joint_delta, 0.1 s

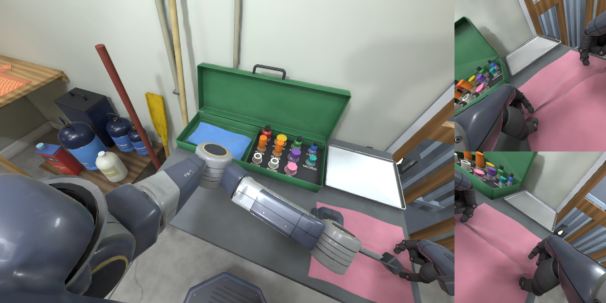R joints 91 11 -45 111 41 -95 -34, 367 -366 15, -1 16 -99, 100 8 1, 27, tips 15 17 125, 15 74 126, 7 44 74, -10 41 66, -21 39 59. L joints -13 62 -90 90 24 -87 102, 363 -176 13, -2 -15 -99, -100 9 1, 4, tips 16 -32 122, 17 -57 122, 7 -44 72, -10 -40 65, -21 -39 58. Torso joints 611. Base. Head 22 50. Camera 103 28 588, 60 24 -77, 38 -93 0

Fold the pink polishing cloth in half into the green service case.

R501497499496496500497473t502530492i504470490m500500497r500500497l501500497 L499498497496495503502496t502481494i502514495m500500497r500500497l501500498 B500500500
